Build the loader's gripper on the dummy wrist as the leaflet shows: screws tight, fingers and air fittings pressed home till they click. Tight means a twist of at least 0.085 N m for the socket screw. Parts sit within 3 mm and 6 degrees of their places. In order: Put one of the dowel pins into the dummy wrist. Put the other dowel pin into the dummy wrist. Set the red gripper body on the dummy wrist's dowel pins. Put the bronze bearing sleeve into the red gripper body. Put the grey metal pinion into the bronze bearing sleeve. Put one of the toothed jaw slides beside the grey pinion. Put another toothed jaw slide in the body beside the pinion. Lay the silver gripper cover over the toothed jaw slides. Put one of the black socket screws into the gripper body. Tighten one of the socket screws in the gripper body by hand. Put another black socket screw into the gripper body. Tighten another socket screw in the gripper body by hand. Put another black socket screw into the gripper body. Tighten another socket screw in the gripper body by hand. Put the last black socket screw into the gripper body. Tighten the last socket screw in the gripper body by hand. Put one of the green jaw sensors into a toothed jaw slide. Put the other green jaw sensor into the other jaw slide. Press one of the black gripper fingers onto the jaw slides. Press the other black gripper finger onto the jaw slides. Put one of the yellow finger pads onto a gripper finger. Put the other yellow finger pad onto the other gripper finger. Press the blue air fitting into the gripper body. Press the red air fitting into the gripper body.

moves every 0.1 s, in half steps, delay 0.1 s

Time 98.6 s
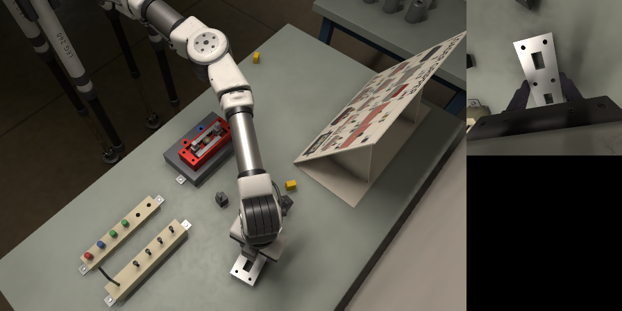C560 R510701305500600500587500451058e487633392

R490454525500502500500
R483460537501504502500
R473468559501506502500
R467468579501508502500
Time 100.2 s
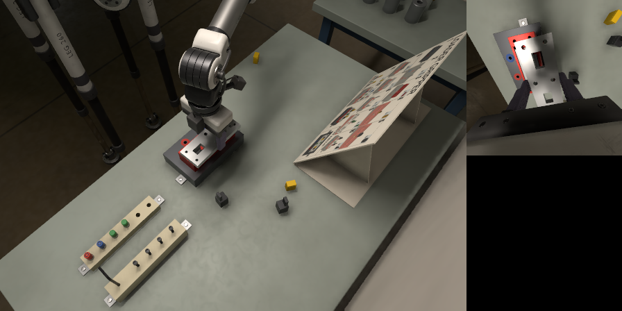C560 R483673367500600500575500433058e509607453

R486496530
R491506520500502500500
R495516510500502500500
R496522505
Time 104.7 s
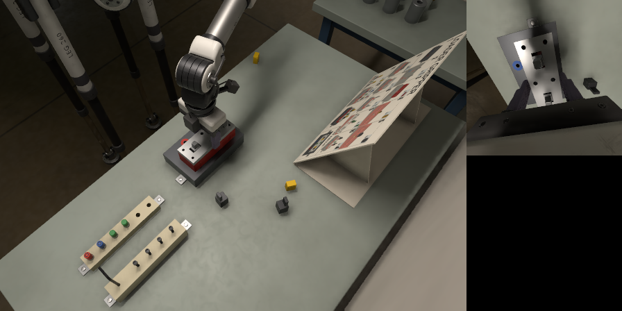C560 R480685372500600500574499432058e511612456

hold
hold
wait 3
R500490500
R500476500501500502460
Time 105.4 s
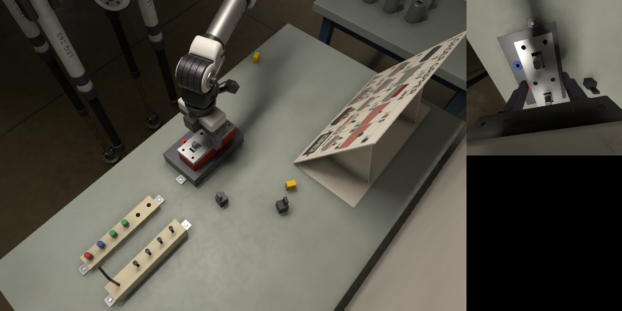C560 R480685372500600500574499432067e510612456

R498458497501498502460
R498446492500496500460
R495450484500488500500
R493460476500480500463
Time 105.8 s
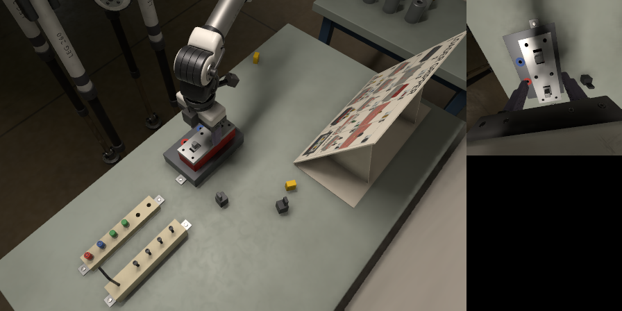C560 R480678371500600500574500433063e510608456

R489478462500470500500
R485492448502460499500
R480506433500448500500
R475512421500440500500
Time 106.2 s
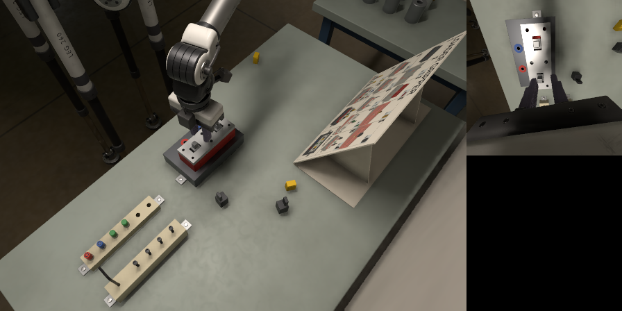C560 R478673363500600501588500453026e508604445

R473514418499434498500
R473514418499434498500
R473514418499434498500
R474514415499434498500
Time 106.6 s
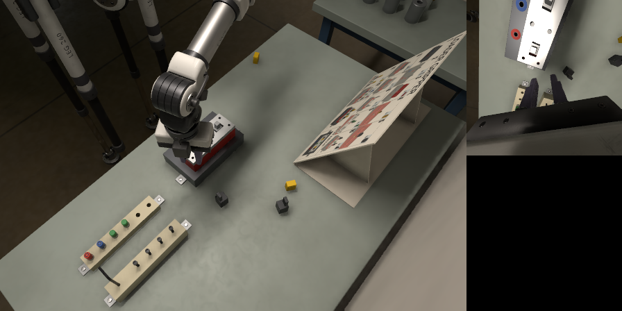C560 R472675346500600501600500496026e503603427

R474514415497434499500
R473514418497434499500
R475514421497436499500
R475514426499440498500
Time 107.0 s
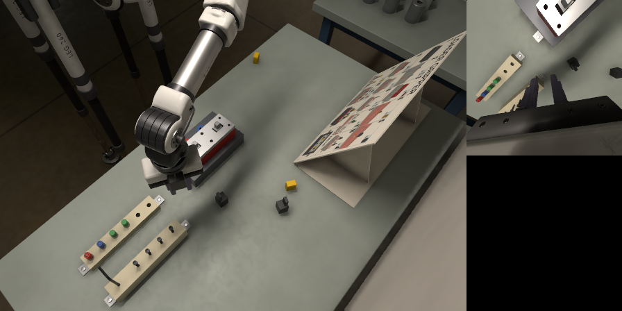C560 R467678329500600501591500541026e496605411

R479512435499450498500
R482508448499458498500
R489506462497470499500
R491504475498480501500
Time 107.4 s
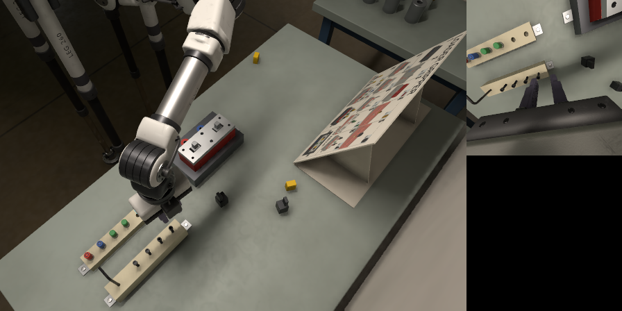C560 R463680318500600501574499567026e491606402

R497502488500490500500
R500502496
hold
R500500500
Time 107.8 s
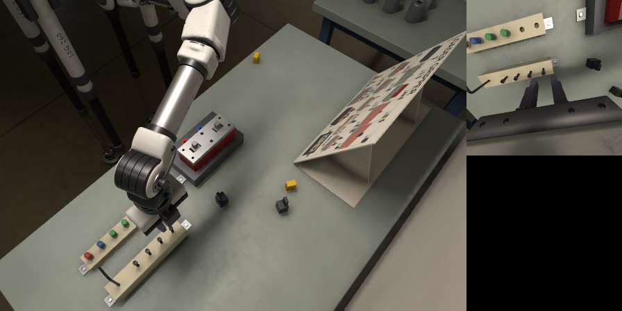C560 R462681315500600501567500574026e489607399

hold
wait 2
R498512501
R498524501498500501500
R497536499
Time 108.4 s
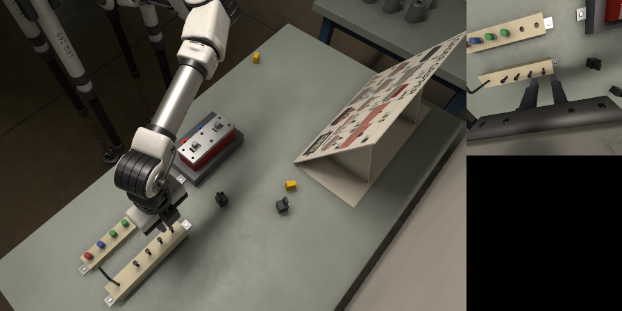C560 R462682315500600500567500574026e489608399

R499538498
R499536498
R500526500
R500514500
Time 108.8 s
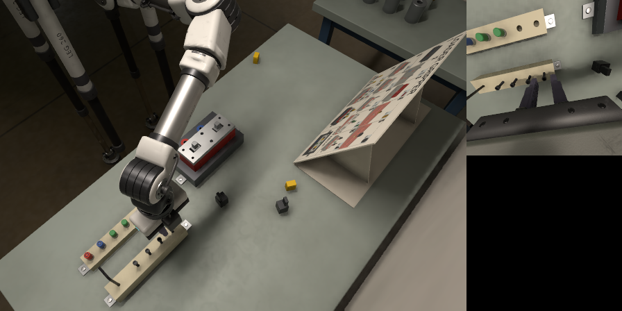C560 R461689314500600500567500574026e490612398

hold
hold
R500500500500500500474
hold
hold
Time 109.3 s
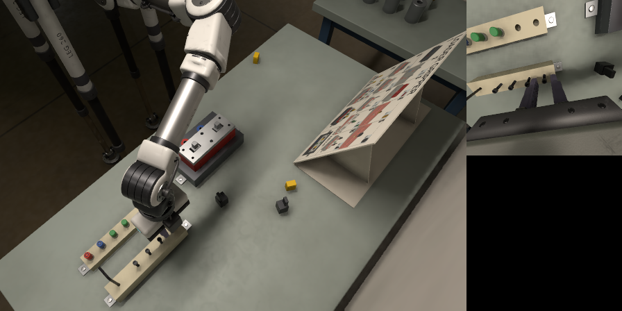C560 R461691314500600500567500574026e490612398

hold
hold
hold
hold
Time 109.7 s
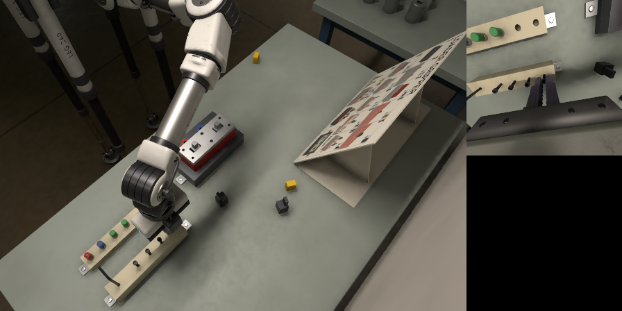C560 R461691314500600500567500574008e490612398

hold
R500486500
R500470500
R502446503500498500500
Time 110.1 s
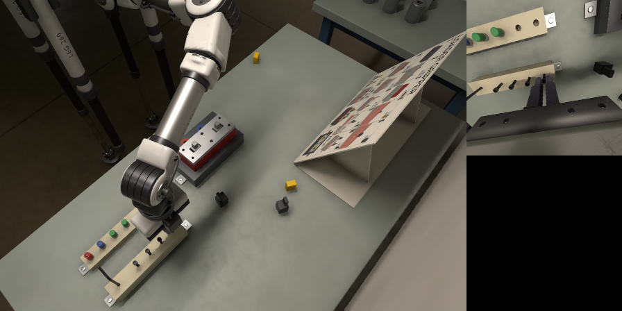C560 R461688314500600500567500574008e490611398

R502432508500496500500
R507428515500492500500
R509438523502488499500
R511450533502484499500e518486533
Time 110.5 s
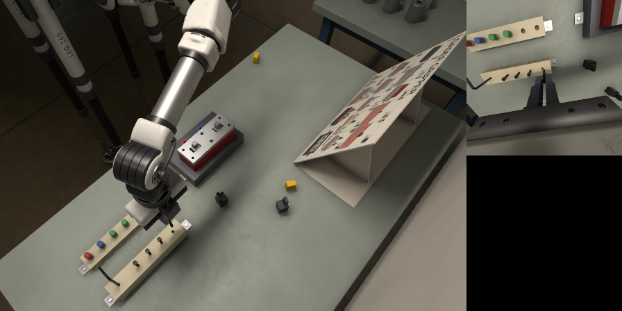C560 R462676317500600499564501577008e490605401

R514460545501478502500e530500540
R523468564501468502500e544510560
R530474580500460500500e544496576
R534482594500452500500e546500589
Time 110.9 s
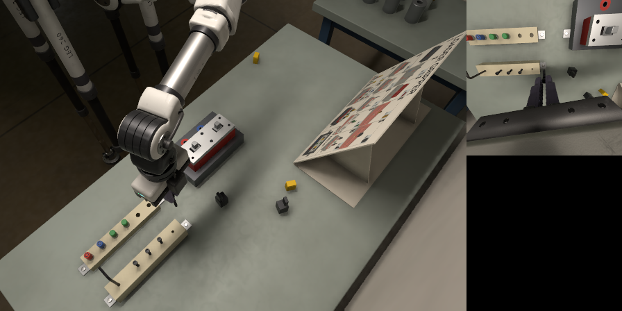C560 R467668329500600500546500589008e498603414

R537484602501448502500e545504599
R539486605501446502500e536496605
R539486605501446502500e531500608
R537486606503446501500e527508608
